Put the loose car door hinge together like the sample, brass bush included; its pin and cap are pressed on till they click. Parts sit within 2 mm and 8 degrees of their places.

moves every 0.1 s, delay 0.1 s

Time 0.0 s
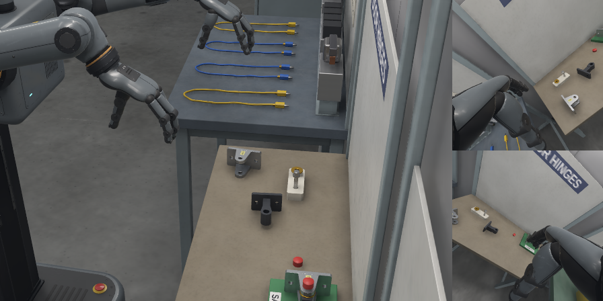C531 R458651527499600500598501478096t517487622i529606624m506607625r482607621e349616513 L498657638499600500402499521096t517513622i529394623m506393625r482393621e448646723

hold
B505500500
B516500500
B531500500
B544500500
B552500501
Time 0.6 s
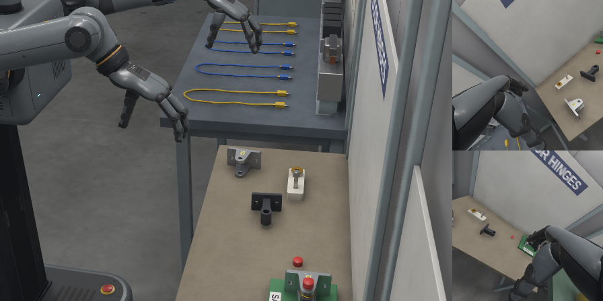C531 R469650525500600500598500478096t517487622i529606624m506607625r482607621e360616511 L509656635500600500402500521096t517513622i529394623m506393625r482393621e460646720

B555500501
B552500501
B543500500
B529500500
B514500500
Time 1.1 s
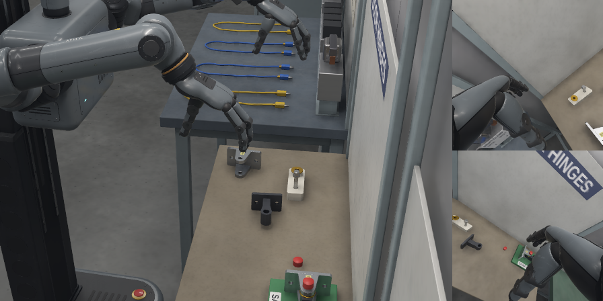C531 R495651519499600500598501479096t517487622i529606623m506607625r482607621e385616505 L535658630498600500402498521096t517513622i529394623m506393625r482393621e484646715

hold
hold
hold
hold
hold
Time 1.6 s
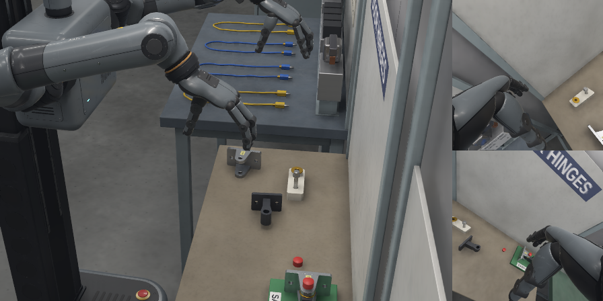C531 R494650519499600500598501479096t517487622i529606623m506607625r482607621e386616505 L535657630499600500402499521096t517513622i529394623m506393625r482393621e484646715

hold
hold
hold
hold
hold
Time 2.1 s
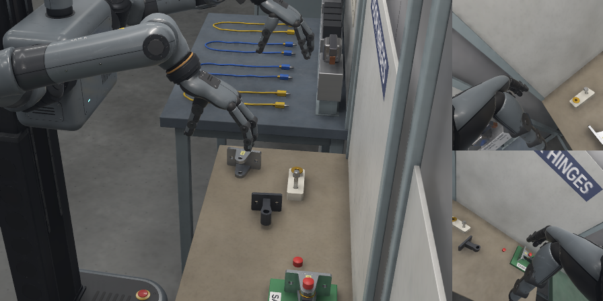C531 R495651519499600500598501479096t517487622i529606623m506607625r482607621e386616505 L535657630499600500402499521096t517513622i529394623m506393625r482393621e484646715

Lm500504500
Lm500524498r501516502
Lm500550481r504543493
Li500501500m500554458r505561466
Lm500533458r503546449
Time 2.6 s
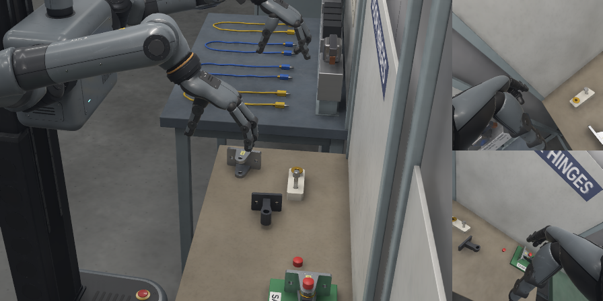C531 R495651519499600500598501479096t517487622i529606623m506607625r482607621e386616505 L535657630499600500402499521077t517513622i529395624m506445604r486440611e484646715

Lm500512475
hold
Lm500501495r500501493
Lr500500495
hold
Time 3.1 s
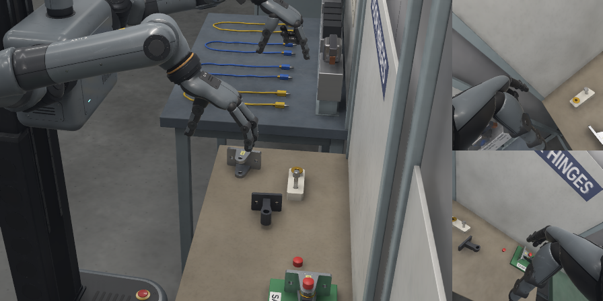C531 R495651519499600500598501479096t517487622i529606623m506607625r482607621e386616505 L535657630499600500402499521071t517513622i529395624m506456576r487460568e484646715

Rr501485501
Rr504457493
Rr505439466
Rr503453449
hold
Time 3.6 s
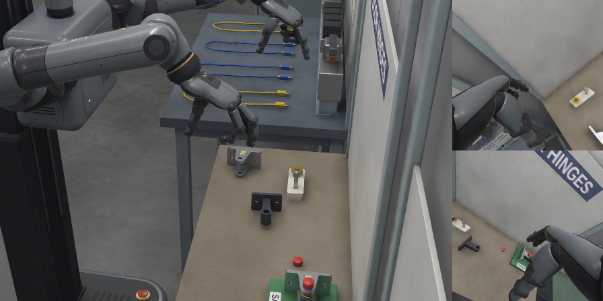C531 R495651519499600500598501479096t517487622i529606623m506607625r487543588e386616505 L535657630499600500402499521071t517513622i529395624m506456575r487460567e484646715

hold
Rr500500492
Rr500501496
Rr500501497e502506497
Re503510494
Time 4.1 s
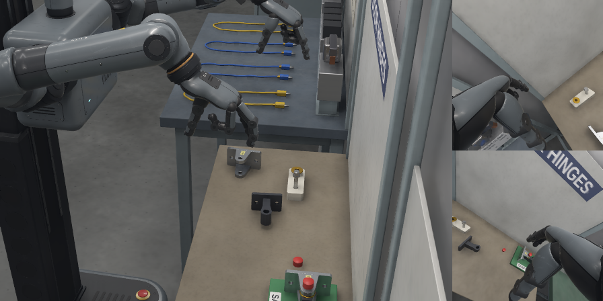C531 R495651519499600500598501479096t517487622i529606623m506607625r487540567e386617505 L535657630499600500402499521071t517513622i529395624m506456575r487460567e484646715

hold
Re502505497
hold
hold
hold
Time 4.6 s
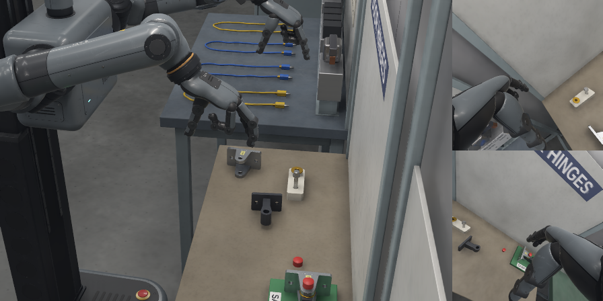C531 R495651519499600500598501479096t517487622i529606623m506607625r487540567e387620503 L535657630499600500402499521071t517513622i529395624m506456575r487460567e484646715

hold
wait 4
R499501498500507500500t500502501i500499501m500498500 L500504498500501500500t500498500i500504501
R499504495500515500500t500507502i499493501m500493500 L501509494500503500500t500493502i499512502
R499507493500523500500t500511502i499488501m500488500e507507496 L503514491500504500500t500488502i499516499
R499509491500529500500t500510501i499486500m500488500e509501498 L504518489500505500500t500487501i499513495
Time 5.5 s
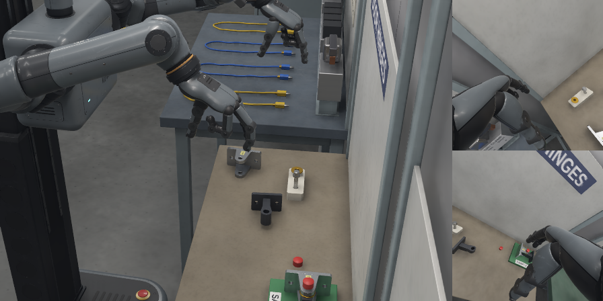C531 R494652517499600500591501459089t517494624i528598625m506600625r487540567e388622502 L535660628499600500403499525059t517507623i528407625m506456575r487460567e485648714

R498509490500532500500t500512500i499488500m500488500e513500498 L504522486500506500500i499511489
R497511489500537500500t500510500i499488500m500488500e519501498 L504525485500507500500i499511486
R498511488499539500500t500510500i499487500m500488500e525504497 L505526484500508500500t500497495i499511490
R499510489499536500500t500511500i499488500m500488500 L506526483499508499500t500492489i500503495
R498511489500534500500t500510500i500495500m500489500 L505527483499507499500t500488485i500502499
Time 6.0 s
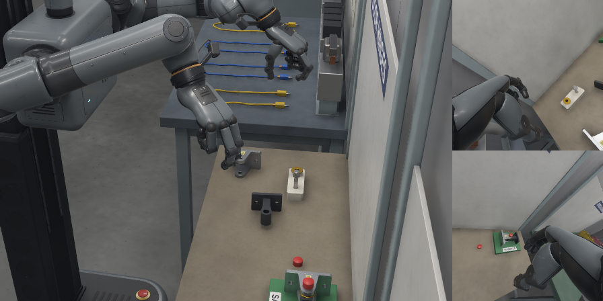C531 R493658512500600501549501413052t517511624i526577625m506580625r487540567e398623501 L538673620499600501407499538036t517493619i527425609m506456575r487460567e486654711

R498510489500534500500t500509500i500496500m500495500 L504527483500507500500t500489488i500503500
R498510489500534501500t500500499 L504526483500508500500t500495497i500501500
R498511489500534501500t500508498i499493499m500494498r500500498 L505526484499508500500i500506499m500500499r500499499
R498511490500532501500t500503500i500499500m500498500r500500501e522500503 L505525485499507500500t500497499i500501500m500500499r500499500
R498510492500529501500t500507500i500497500m500497500r500500499e518487507 L504522486500506499500t500499497m500499500
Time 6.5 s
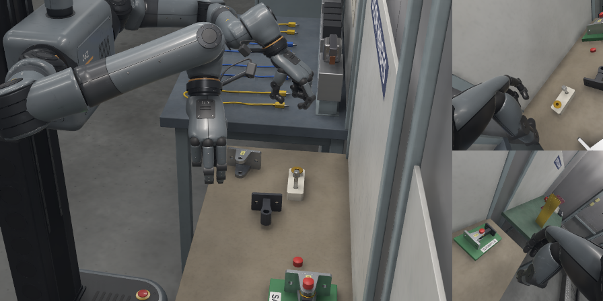C531 R492663506500600501489501401033t517521623i526570624m506571624r487540566e412626501 L540688611499600500413499550023t517483610i526429608m506456574r487459566e487661706

R498509492500530500500t500499501i500503501m500502501r500500501e516477511 L503523485500506499500t500500498m500500501
R497510490500532500500t500499500i500502500e517476513 L504524485499507499500t500500499i500501500
R497510489500534501500e518479513 L505526484499508500500t500494499i499506498m500500498r500500498
R498510488500534501500e519483513 L505526483500508500500t500498500i500499500m500500499r500501500
R498511488500534500500e519488512 L504526484500507500500t500499500i500498500
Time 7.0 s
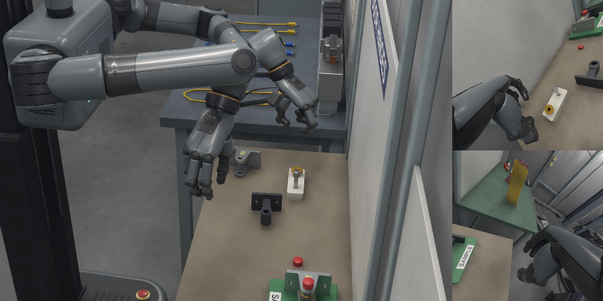C531 R491668501500600500434500425036t517521623i526573624m506573625r487540567e421614507 L542701602499600500421499562019t517479607i526431608m506456574r487459566e488666700

R498511488500534500500e518492511 L504525486500507499500i500497501m500500501
R497510489500534500500e517496509 L503523490500505499500
R497510489500534500500e516499508 L502522494
R498510490501533500500e514502506 L500520497499501500500
R498509490501531500500e513505504 L500519499
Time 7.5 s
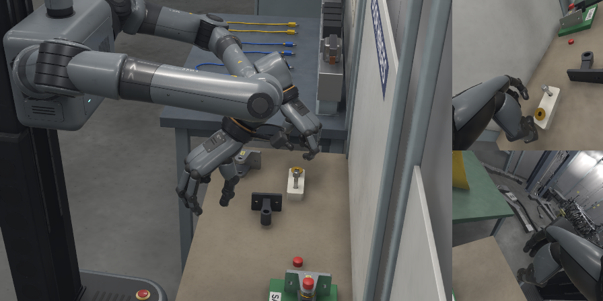C531 R490674494500600500402500480036t517521623i526573624m506573625r487540567e430613512 L544714597500600500426500567021t517479607i526428609m506456575r487460567e488671696

R498508492500525500500e509505502 L500515500
R498506494500518500500e506504501 L500511501
R499503497500510500500 L500506501
hold
hold
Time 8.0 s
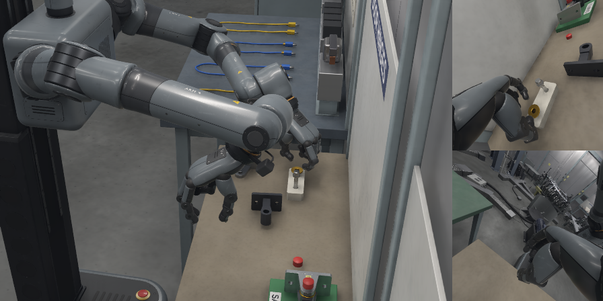C531 R489677492500600500400500509036t517521623i526573624m506573625r487540567e433615513 L544719597500600500426500568021t517479607i526428609m506456575r487460567e487673696

hold
L500500500
L500504500
L501509500
L501511500
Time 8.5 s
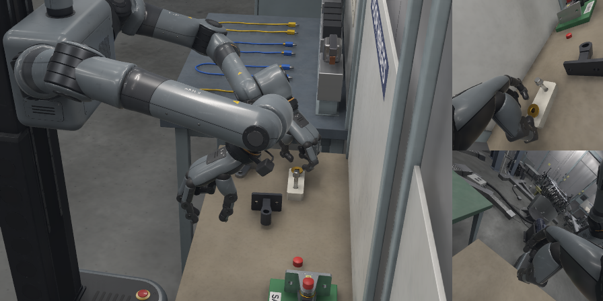C531 R489677492500600500400500509036t517521623i526573624m506573625r487540567e433615513 L544721597500600500426500567021t517479607i526428609m506456575r487460567e487674696

L500510500
L499508500
L500505500
L500502500
hold
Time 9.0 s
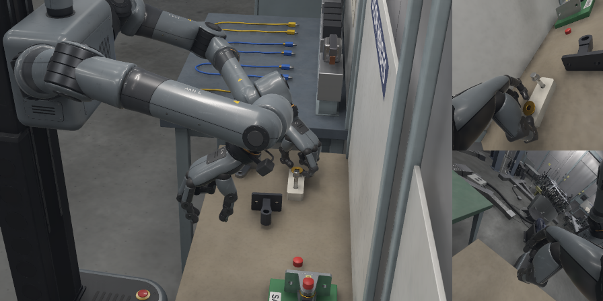C531 R489677492500600500400500509036t517521623i526573624m506573625r487540567e433614513 L544725597500600500426500567021t517479607i526428609m506456575r487460567e486676695

Lt500498500i500503500
Lt500492500i499508500
Lt500495500i500501500
Li500502499m500500499r500499499
Lt500503500i500502499m500501500r500499500
Lt500501499i499505499m500500499r500500499
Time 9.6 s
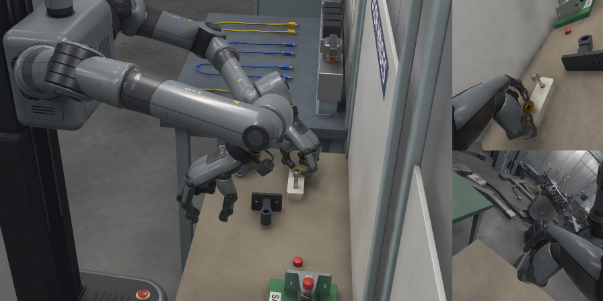C531 R489677492500600500400500509036t517521623i526573624m506573625r487540567e433614513 L544725597500600500426500567014t517474608i526432608m506456574r487460566e486676695

Lt501497499i500506499m500500497r500500497
Lm500500497
Li500504499m500500497r500500497
Lt500497500m500500497r500500497
L500502500m500500497
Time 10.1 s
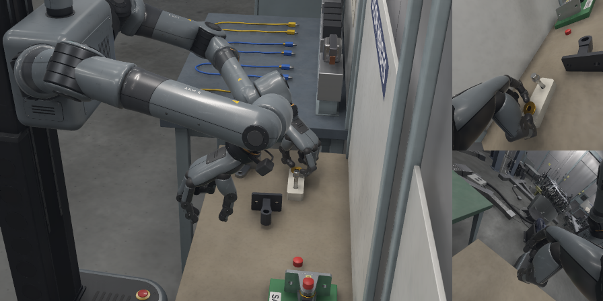C531 R489677492500600500400500509036t517521623i526573624m506573625r487540567e433614513 L544724597500600500426500567012t518474607i526436608m506456571r487460562e486676695

Lm500500497r500499498
hold
L500501500
L500492500
L500480500
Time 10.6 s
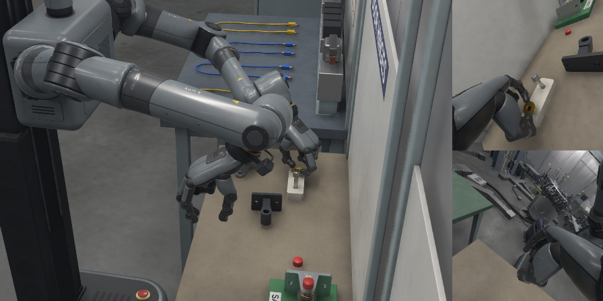C531 R489677492500600500400500509036t517521623i526573624m506573625r487540567e433615513 L544723597500600500426500567011t517474608i526436608m506456567r487459560e486675695

L499469499
L497464496e507483499
L492468485
L487475473
L482487462
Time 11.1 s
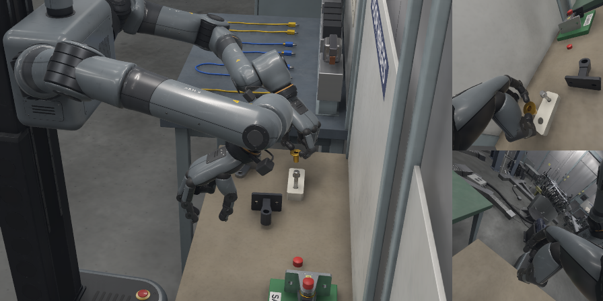C531 R489677492500600500400500509036t517521623i526573624m506573625r487540567e433615513 L541707591500600500426500567011t517474608i526436608m506456567r487459560e490669692

L478496455
L477500454
L477500454e503498462
L477500454
L478500455
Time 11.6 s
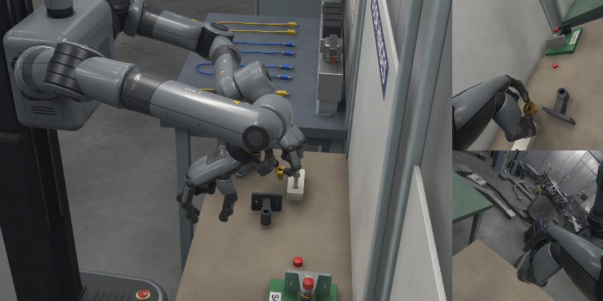C531 R489677492500600500400500509036t517521623i526573624m506573625r487540567e433615513 L528706566500600500426500567011t517474608i526436608m506456567r487459560e491668671

L480504459
L484509467
L490514482
L497515495
L500511501
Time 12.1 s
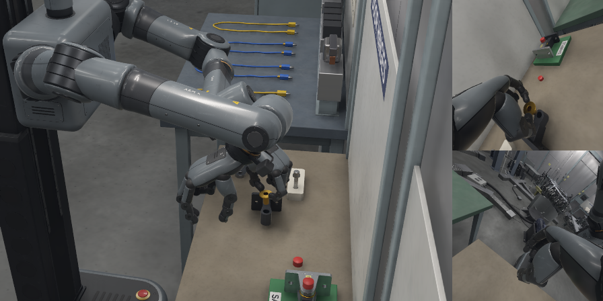C531 R489677492500600500400500509036t517521623i526573624m506573625r487540567e433615513 L521711552500600500426500568011t517474608i525436608m506456567r487459560e488670658

hold
hold
hold
L502502500499500503500
L504506501499500506500
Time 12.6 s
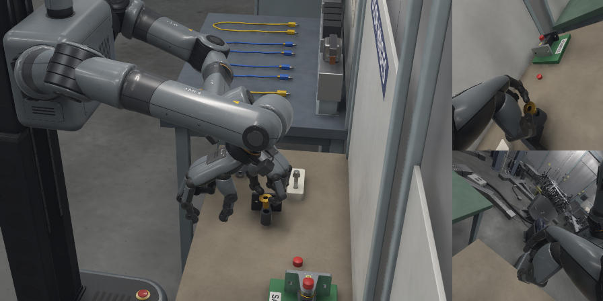C531 R489677492500600500400500509036t517521623i526573624m506573625r487540567e433615513 L521713552499600499426499567011t517474608i525436608m506456567r487459560e488671659

L503507501
L500506500500500502500
L499506500
L499507500
L500508500
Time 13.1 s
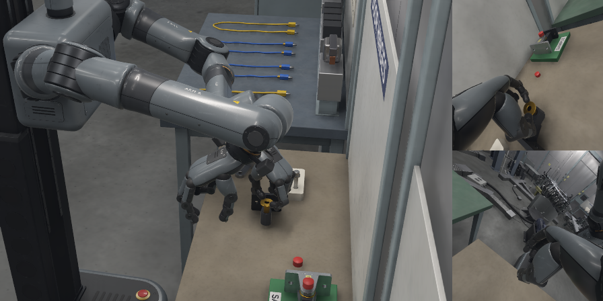C531 R489677492500600500400500509036t517521623i526573624m506573625r487540567e433615513 L522717552494600499426496567011t517474608i525436608m506456567r487459560e487672658

L500509500
L500509500e500500500
L500508500
L500505500
L500504501t500499499i500502499
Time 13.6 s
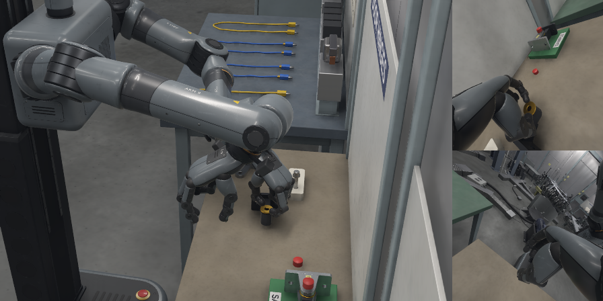C531 R489677492500600500400500509036t517521623i526573624m506573625r487540567e433615513 L522721552494600499426496567011t517474608i525436608m506456567r487459560e487673658

Li500501500
L500501500t500501500i500499500
Lt500502500i500499500
Lt500503501i500498500
Lt500503501i500497500
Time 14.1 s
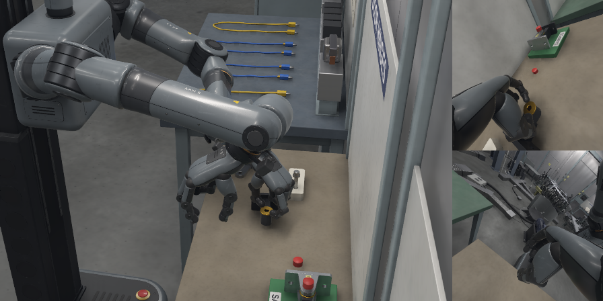C531 R489677492500600500400500509036t517521623i526573624m506573625r487540567e433615513 L522722552494600499426496567013t517475607i526435609m506456567r487459560e487674658

Lt500507502i501494500m500500501r500500501
Lt500507501m500500504r500501504
Lt500506500i500496500m500500506r500501505
Lm500500505r500501504
Lm500500503r500500503
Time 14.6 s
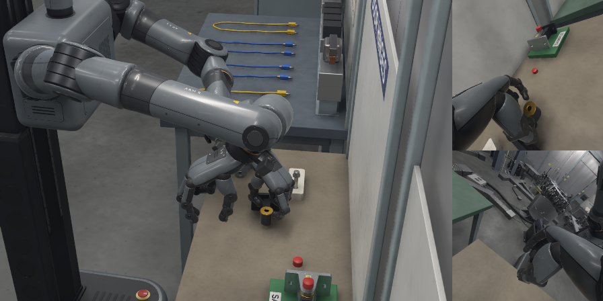C531 R489677492500600500400500509036t517521623i526573624m506573625r487540567e433615513 L522722552494600499426496567023t517482608i526428609m506456573r487460565e487674658

Lt500498500m500500502
Lt500497500
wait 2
R504504510 L500489501
R509508521 L500477501
R515512533 L500468500
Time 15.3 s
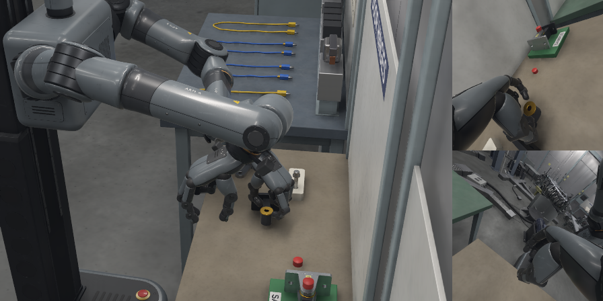C531 R490678494500600500400500509036t517521623i526573624m506573625r487540567e434615513 L522719552494600499426496567021t517480608i526428609m506456575r487460566e488672659

R518515541 L500463501
R520517546 L501462506
R521517547e522504515 L501463512500499500500
R521517547e523505517 L502468524500497500500
R521516547e523508518 L503473536501495499500
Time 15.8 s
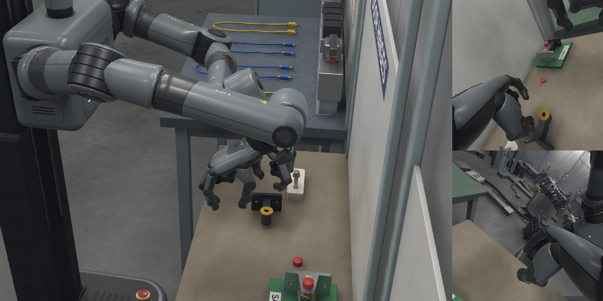C531 R501686517499600499400499509036t517521623i526573624m506573625r487540567e446618520 L522699555494600499426497567021t517480608i526428609m506456575r487459566e491665663

R521517548e524511520 L503481545501494499500
R520517547e524512521 L504486549500494500500e504497542
R520517546e523514523 L504489551501494500500e500499544
R520517546e523516526 L504489552501494500500e496501542
R520517546501501499500e522518529 L504490551501494500500e493499541
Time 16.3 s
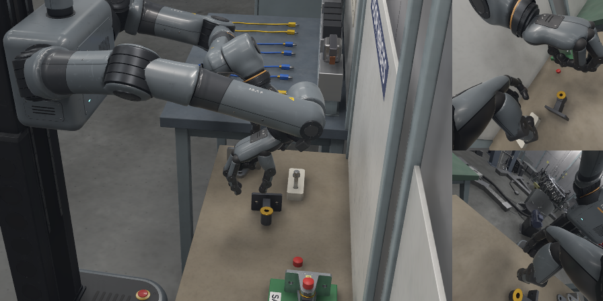C531 R513696543499600499400499509036t517521623i526573624m506573625r487540567e459625533 L525690581496600499419498558021t517480608i526428609m506456575r487459566e492665686

R519518544 L504490551501494500500
R515523533 L504489551501494500500
R509528520 L504489551501494500500
R504527508 L504489551501494500500
R501521501 L504489551501493500500
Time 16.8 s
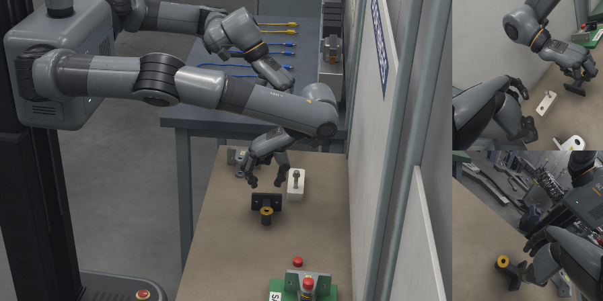C531 R521708560500600500400500509036t517521623i526573624m506573625r487540567e467637544 L527684609498600499412499548021t517480608i526428609m506456575r487459566e486664708

R500510499 L504489550501493500500
R499503500 L503489551501494500500e477489537
L503489551501494500500e475485536
L504489551501494500500
L504489550501494500500
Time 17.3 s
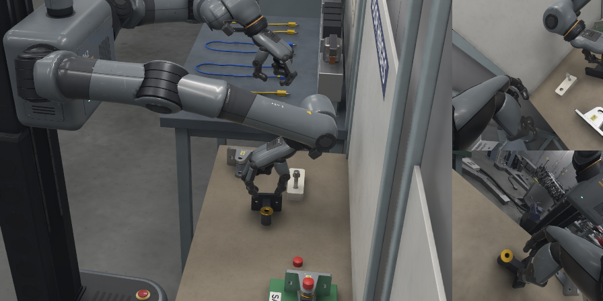C531 R521713560500600500400500509036t517521623i526573624m506573625r487540567e467638544 L530678636499600499407499537021t517480608i526428609m506456575r487459566e473657728

L504488551501494500500
L504489550500494500500
L504489549500494500500
L504489548501494499500
L503490543501495499500
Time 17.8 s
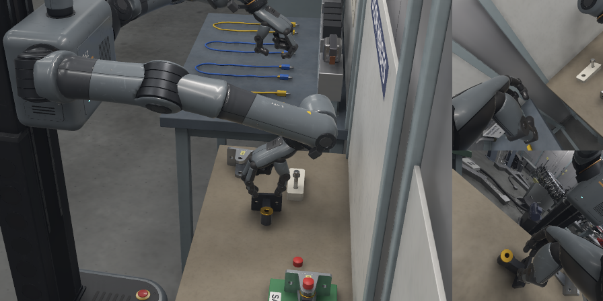C531 R521712560500600500400500509036t517521623i526573624m506573625r487540567e467638544 L533672664499600499404500526021t517480608i526428609m506456575r487459566e454647742

L502492532501496500500e476478509
L502495521501497500500
L502497511
hold
hold
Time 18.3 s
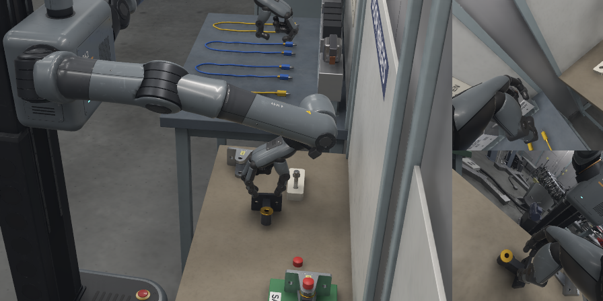C531 R521712560500600500400500509036t517521623i526573624m506573625r487540567e467638544 L534669677500600500402500521021t517480608i526428609m506456575r487459566e447640745

hold
R501505498500499500500
R502510496500498500500
R501514497
R501516499t500503500i500498500m500497500
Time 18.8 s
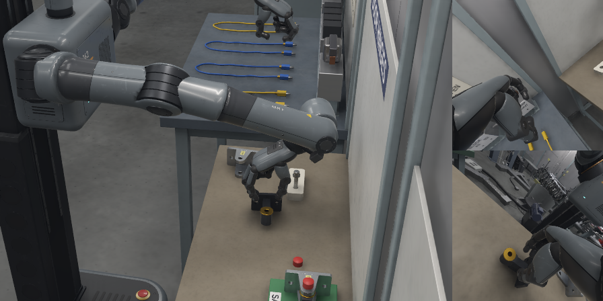C531 R522716559500600500400500508036t517521623i526573624m506573625r487540567e468641545 L534669677500600500402500521021t517480608i526428609m506456575r487459566e447640745

R500514500t500505500i500496500m500495500
R500510500500500500500i500496500m500495500
Rt500504500i500496500m500495500
Rt500503500i500496500m500495500
Rt500503500i500496500m500495500
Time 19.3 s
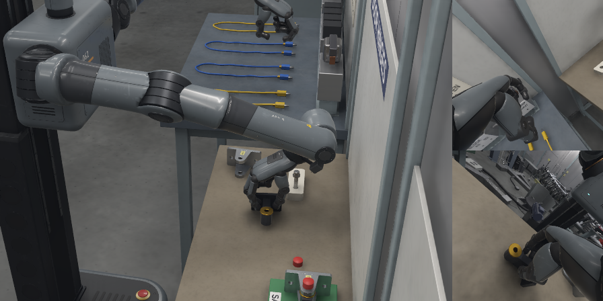C531 R522721559500600500400500508023t517527623i525567624m506566625r487540567e468644546 L534669677500600500402500521021t517480608i526428609m506456575r487459566e447640745

Rt500503500i500496500m500495500
Rt500503500i500496500m500499500
R500500500t500504500i500495500
Rt500504500i500497500
Rt500504500i500501500
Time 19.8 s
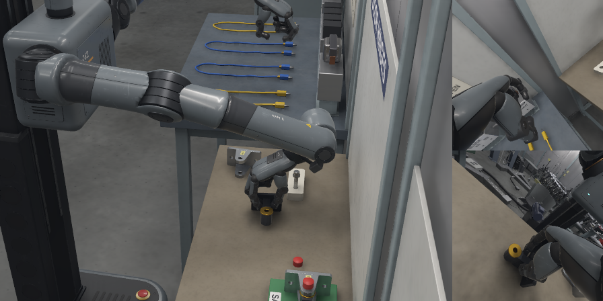C531 R522721559500600500400500508016t517531624i525563625m506564625r487540567e468644546 L534669677500600500402500521021t517480608i526428609m506456575r487459566e447640745

Rt500505499i500496499m500496499
Rt501515495i499490497m500491496r500500497
Rt503524490i499485495m500486494
Rt503526489i499484494m500486493r500500497
Ri499484494m500486494r500500497
Rr500500497
R500498500r500500497
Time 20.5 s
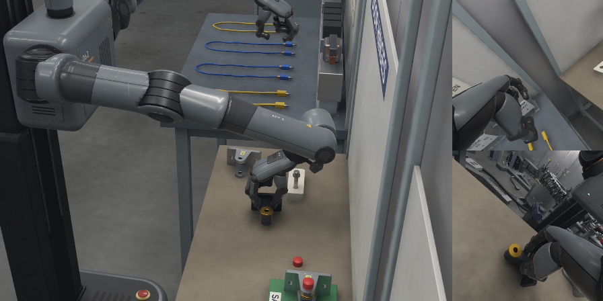C531 R522721559500600500400500508012t517533623i525562625m506562624r487540562e468644546 L534669677500600500402500521021t517480608i526428609m506456575r487459566e447640745

R500489500r500500497
R500478500
R498466502r500501498
R496461504500498500500
R495469505500490500500
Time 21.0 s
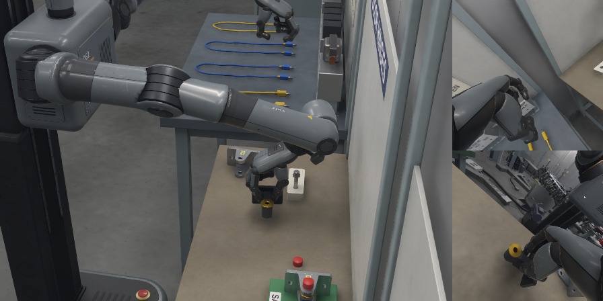C531 R521711559500600500400500507012t517533623i525562625m506562625r487541558e467636544 L534669677500600500402500521021t517480608i526428609m506456575r487459566e447640745

R494483507500480500500r500501499e500479506
R493491508500473500500
R494494508500469500500
R493495507499467500500
R492495508499467500500
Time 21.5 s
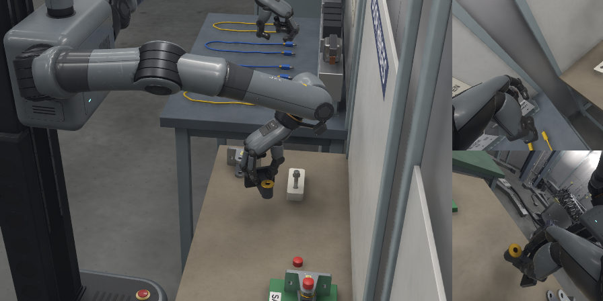C531 R519704563500600500407500464012t517533623i525562625m506562625r487542557e466625547 L534669677500600500402500521021t517480608i526428609m506456575r487459566e447640745

R492496509500467500500
R492498509500468500500
R491498510500468500500e494481502
R491498510500468500500e493480502
R491497509500468500500e493482501
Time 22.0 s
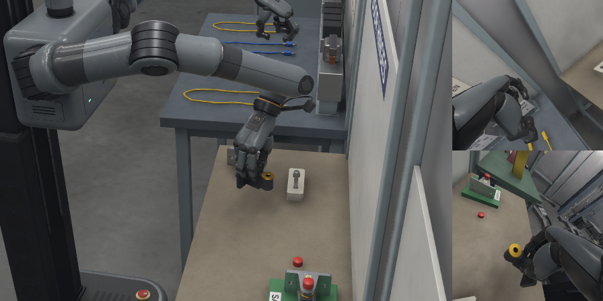C531 R514704568500600500446500416012t517533623i525562625m506562625r487542557e463615547 L534669677500600500402500521021t517480608i526428609m506456575r487459566e447640745

R491497509499468500500e491482499
R491497509500468500500
R491498510500468500500
R491498510500468500500
R492497509500468500500
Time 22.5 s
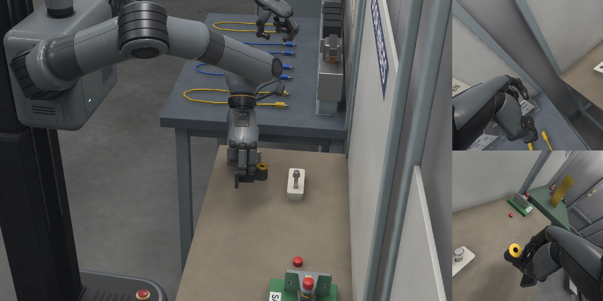C531 R510704573500600500504500400012t517533623i525562625m506562625r487542557e458607545 L534669677500600500402500521021t517480608i526428609m506456575r487459566e447640745

R492497509500468500500
R491498509500468500500e487487491
R491498509500468500500e486488490
R491498509500467500500e485491487
R491497510500468499500e485493485
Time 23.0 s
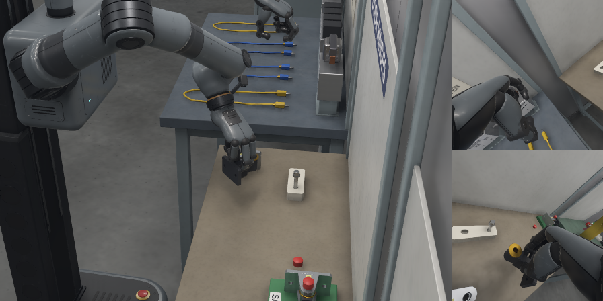C531 R506704578499600500561500421012t517533623i525562625m506562625r487542557e450601539 L534669677500600500402500521021t517480608i526428609m506456575r487459566e447640745

R491497510500468499500e484494484
R492498509500469500500e484496484
R492499507500473500500e486498484
R494500505501481500500t504526489r500501499e490500489
R497503503501489500500
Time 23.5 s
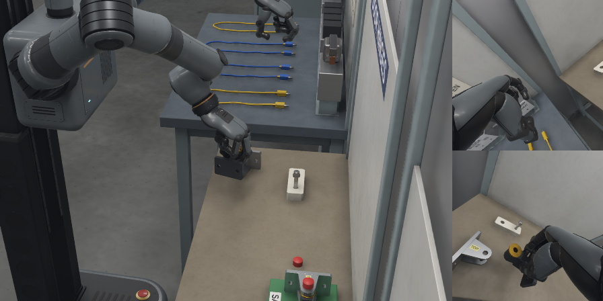C531 R502704583500600500594500466012t517533623i525562625m506562625r487542557e443599532 L534669677500600500402500521021t517480608i526428609m506456575r487459566e447640745

R499502502500495500500 L499500500
hold
hold
hold
R501504501
